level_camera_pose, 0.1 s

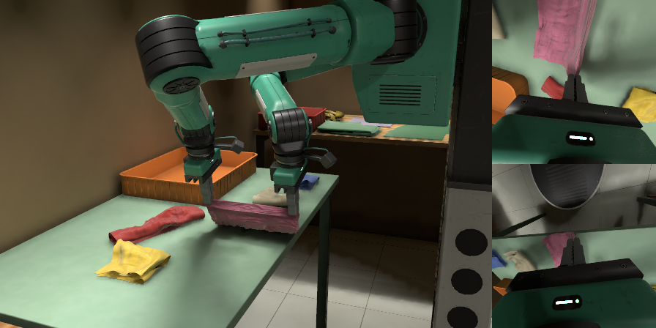R 107 384 1048, 9 97 22, -36 24 -90, 2. L -97 386 1134, 8 97 22, -36 24 -90, 2. Base. Camera 489, 0 26 97, 100 1 0
R527596512509597522464524410002 L476597533508597522464524410002 B500500500

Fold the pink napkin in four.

R528596511509597522464523410003 L477596533508597522464524410003
